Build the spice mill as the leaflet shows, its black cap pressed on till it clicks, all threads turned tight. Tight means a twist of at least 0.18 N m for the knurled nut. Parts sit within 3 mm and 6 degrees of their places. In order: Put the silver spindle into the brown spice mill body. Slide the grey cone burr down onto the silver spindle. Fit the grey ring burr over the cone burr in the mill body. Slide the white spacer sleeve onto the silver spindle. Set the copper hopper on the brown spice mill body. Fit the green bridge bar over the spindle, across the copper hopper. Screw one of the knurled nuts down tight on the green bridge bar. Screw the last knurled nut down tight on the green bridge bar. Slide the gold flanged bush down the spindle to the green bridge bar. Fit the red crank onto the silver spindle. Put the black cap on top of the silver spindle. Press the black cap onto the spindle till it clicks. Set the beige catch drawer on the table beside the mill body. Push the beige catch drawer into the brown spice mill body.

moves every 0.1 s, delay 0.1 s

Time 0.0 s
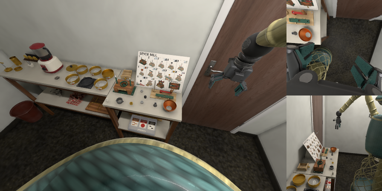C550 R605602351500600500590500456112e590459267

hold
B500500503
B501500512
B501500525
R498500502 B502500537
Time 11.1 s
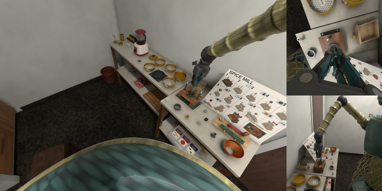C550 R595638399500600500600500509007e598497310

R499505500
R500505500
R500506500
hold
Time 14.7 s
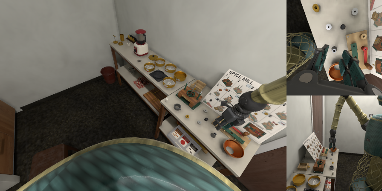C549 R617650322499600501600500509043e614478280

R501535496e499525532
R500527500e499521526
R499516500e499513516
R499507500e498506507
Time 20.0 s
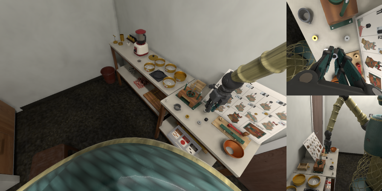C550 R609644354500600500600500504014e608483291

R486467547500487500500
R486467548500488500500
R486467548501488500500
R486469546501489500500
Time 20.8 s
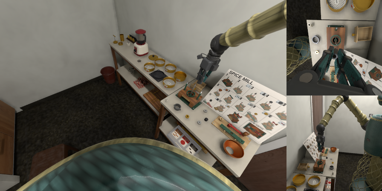C550 R597618391500600499594500535014e605485296

R497509510501497500500
R499518504
R500518501500499500500
R499513499500499500500
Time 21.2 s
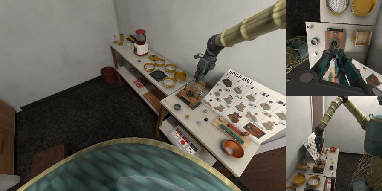C550 R596622395500600500592500538014e604489300

R499507499
hold
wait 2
R500500500
R500502499
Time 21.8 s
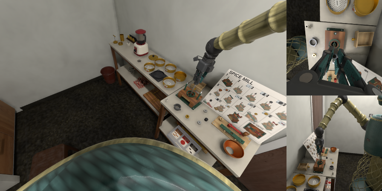C550 R596625395500600500592500539014e604491302

R500504499
R500505500
R500505500
R500505500
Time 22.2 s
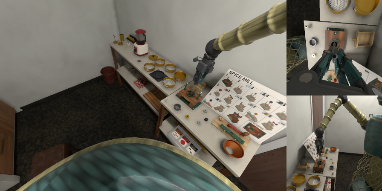C550 R596627395500600500592500539014e605492302

R500505500
R500505500
R499505500
R499504499
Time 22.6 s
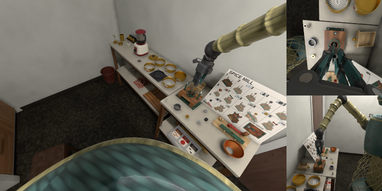C550 R596629395500600500592500539014e605493303

R500502499
R500500500
hold
hold
R499505500
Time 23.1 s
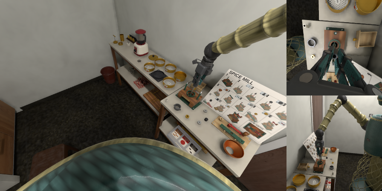C550 R596630395500600500592500539014e604493304

R500512500
R500522500
R500531500
R499536500
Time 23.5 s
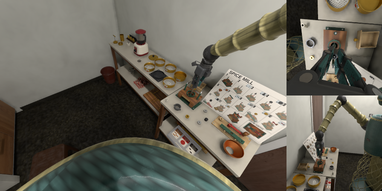C550 R596636395500600500592500539014e605496306

R499534500
R499529499
R500523499
R500514500
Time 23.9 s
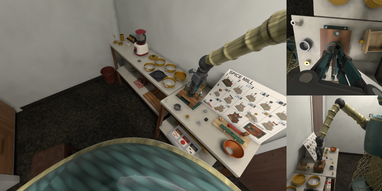C550 R596651395500600500592500539014e604505313

R500508500
R499503500
hold
hold
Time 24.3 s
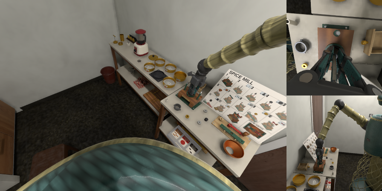C550 R596655395500600500592500539014e604507315

hold
hold
hold
R500501500500499500512
hold
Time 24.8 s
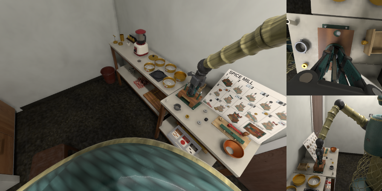C550 R596655395500600500592500539014e604507315

hold
hold
R499496500
R499491500
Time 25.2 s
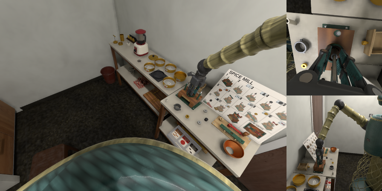C550 R596655395500600500592500540026e604508315

R500482500e504490491
R500472499
R500461498500502500500
R498452498500504500500
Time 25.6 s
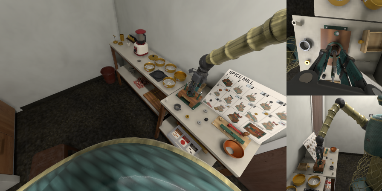C550 R596646395500600500592500540026e605503311

R493454495500508500540
R486465491500514501540
R479482484499521501540
R472499479499528500534
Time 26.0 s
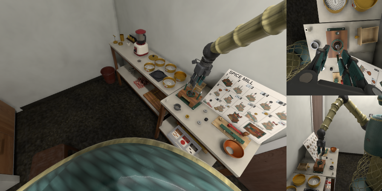C549 R592629392500600501597500524050e601490303

R468512476499533500500
R467520476500537500500
R470525477500539500500
R471530478499538501500
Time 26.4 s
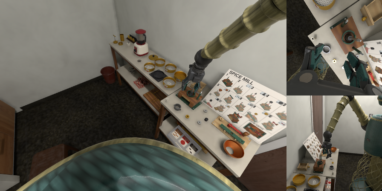C550 R578635381500600501596500472072e582483304

R477537482499536501500
R486547489500533500500
R493549495500524500500
R497544498500511500500
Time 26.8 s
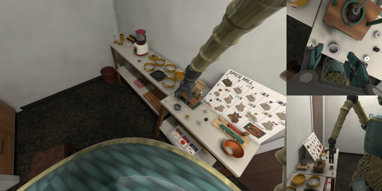C549 R570653375500600500569500427072e565489313

R500532499
R500519499
R500509499
R500504500
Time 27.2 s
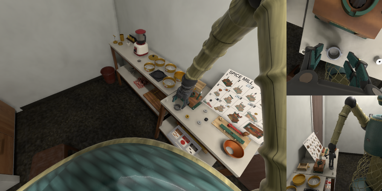C550 R569665374500600500565500424072e563499320

R500501500500500500500
R500500500
hold
hold
R499503499
